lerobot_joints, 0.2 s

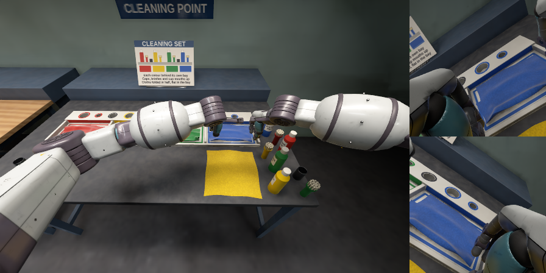R joints 106 60 -97 115 45 -62 69, 717 -246 124, 1 0 -100, 100 -1 1, 24, tips 21 36 153, 30 80 154, 6 80 154. L joints 88 27 -76 108 33 -89 74, 712 -47 123, 0 0 -100, -100 1 0, 0, tips 32 -55 102, 25 -65 155, 9 -54 95. Torso joints 471. Base. Head 0 46. Camera 202 0 633, 70 0 -72, 0 -100 0
{"right_j1.pos": 106.0, "right_j2.pos": 59.9, "right_j3.pos": -96.8, "right_j4.pos": 115.2, "right_j5.pos": 45.1, "right_j6.pos": -61.8, "right_j7.pos": 69.2, "right_grip.pos": 20, "right_thumb_x.pos": 21.4, "right_thumb_y.pos": 35.6, "right_thumb_z.pos": 153.1, "right_index_x.pos": 30.0, "right_index_y.pos": 80.0, "right_index_z.pos": 154.5, "right_middle_x.pos": 5.8, "right_middle_y.pos": 80.3, "right_middle_z.pos": 154.4, "left_j1.pos": 88.1, "left_j2.pos": 26.6, "left_j3.pos": -75.7, "left_j4.pos": 108.4, "left_j5.pos": 32.6, "left_j6.pos": -89.2, "left_j7.pos": 74.0, "left_grip.pos": 0, "left_thumb_x.pos": 31.5, "left_thumb_y.pos": -55.1, "left_thumb_z.pos": 102.3, "left_index_x.pos": 24.9, "left_index_y.pos": -65.0, "left_index_z.pos": 155.2, "left_middle_x.pos": 8.7, "left_middle_y.pos": -54.1, "left_middle_z.pos": 95.0, "t1.pos": 470.8, "forward.pos": 0.0, "left.pos": 0.0, "turn_left.pos": 0.0, "pan.pos": 0.0, "tilt.pos": 45.8}

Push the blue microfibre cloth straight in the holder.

{"right_j1.pos": 106.0, "right_j2.pos": 59.9, "right_j3.pos": -96.8, "right_j4.pos": 115.2, "right_j5.pos": 45.1, "right_j6.pos": -61.7, "right_j7.pos": 69.2, "right_grip.pos": 20, "right_thumb_x.pos": 21.1, "right_thumb_y.pos": 35.3, "right_thumb_z.pos": 152.9, "right_index_x.pos": 30.0, "right_index_y.pos": 80.3, "right_index_z.pos": 154.4, "right_middle_x.pos": 5.8, "right_middle_y.pos": 80.8, "right_middle_z.pos": 154.4, "left_j1.pos": 88.2, "left_j2.pos": 26.3, "left_j3.pos": -75.9, "left_j4.pos": 107.0, "left_j5.pos": 32.0, "left_j6.pos": -88.5, "left_j7.pos": 73.3, "left_grip.pos": 0, "left_thumb_x.pos": 29.5, "left_thumb_y.pos": -55.1, "left_thumb_z.pos": 100.3, "left_index_x.pos": 25.8, "left_index_y.pos": -61.9, "left_index_z.pos": 154.4, "left_middle_x.pos": 9.0, "left_middle_y.pos": -54.8, "left_middle_z.pos": 93.1, "t1.pos": 470.8, "forward.pos": 0.0, "left.pos": 0.1, "turn_left.pos": 0.0, "pan.pos": 0.1, "tilt.pos": 45.8}
